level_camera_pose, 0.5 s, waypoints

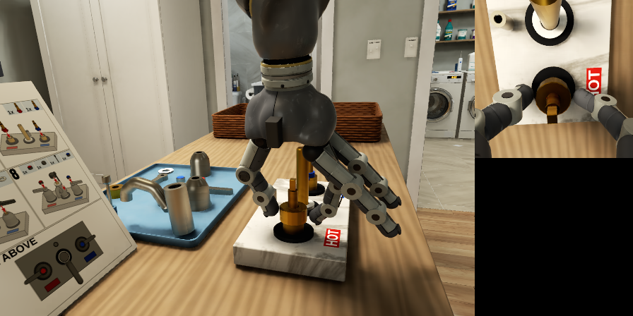R 70 201 432, 7 98 17, 91 1 -42, 44, tips 0 -35 176, 30 124 157, 0 33 178, -30 125 157. Base. Camera 1117, -1 28 96, 100 5 0
R517550358507598517591501458044t500500500i500500500m500500500r500500500 B500500500

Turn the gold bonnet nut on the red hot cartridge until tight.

R517550358507598516590501457019t500518496i500495505m500476493r500494505
